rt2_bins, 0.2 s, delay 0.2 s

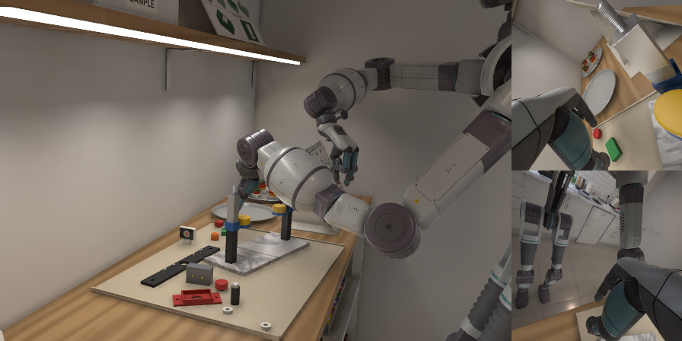R 476 -17 1032, 0 0 -100, -69 72 0, 17, tips 22 32 153, 23 84 154, 9 54 92. L 777 77 923, 36 4 -93, -19 98 -3, 35, tips 22 -20 153, 22 -96 154, 9 -55 93. Base. Camera 303 1468 1327, 28 -94 -19, -95 -30 5

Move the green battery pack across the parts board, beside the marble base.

0 128 128 128 128 128 128 219 128 128 128 128 128 128 128 128 128 135 128 121 129 133 133 182 128 128 128 128 128 128 128 128 128 128 128 128
